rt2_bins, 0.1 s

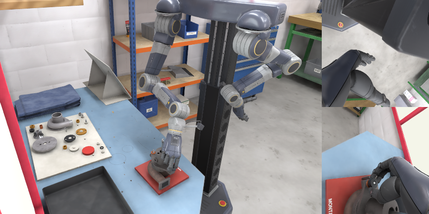R 403 107 99, 12 -15 -98, 77 64 0, 16, tips 14 32 123, 24 64 124, 6 61 123, -10 40 63, -21 39 57. L -148 184 191, -91 39 -14, -2 29 96, 96, tips 15 12 123, 21 -106 124, 4 -106 125, -13 -107 122, -28 -104 102. Base. Camera 1070 609 869, -66 -56 -50, -66 75 3

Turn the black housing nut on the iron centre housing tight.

0 128 128 129 128 128 85 253 128 128 128 128 128 128 128 128 128 128 128 127 128 128 128 128 128 128 128 128 128 0 128 128 128 128 128 128 128 128 128 128 128 128 128 128 128 128 128 128
